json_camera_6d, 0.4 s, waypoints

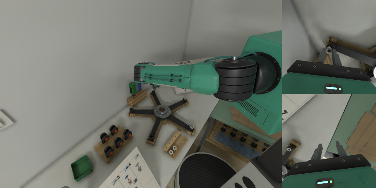R 632 -46 1058, 6 76 65, 98 7 -17, 47. L 117 -50 1210, -3 59 81, 31 77 -56, 23. Base. Camera 852, -5 -76 -65
{"right": {"position": [0.632, -0.046, 1.058], "rotation": [0.171, -0.646, 0.744, 0.984, 0.069, -0.166], "gripper": 0.047}, "left": {"position": [0.117, -0.050, 1.210], "rotation": [0.950, -0.234, 0.205, 0.310, 0.771, -0.556], "gripper": 0.023}, "base": [0.000, 0.000, 0.000]}

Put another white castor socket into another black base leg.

{"right": {"position": [0.632, -0.046, 1.058], "rotation": [0.171, -0.645, 0.745, 0.984, 0.069, -0.166], "gripper": 0.047}, "left": {"position": [0.117, -0.047, 1.212], "rotation": [0.951, -0.227, 0.212, 0.308, 0.776, -0.551], "gripper": 0.000}, "base": [0.000, 0.000, 0.000]}
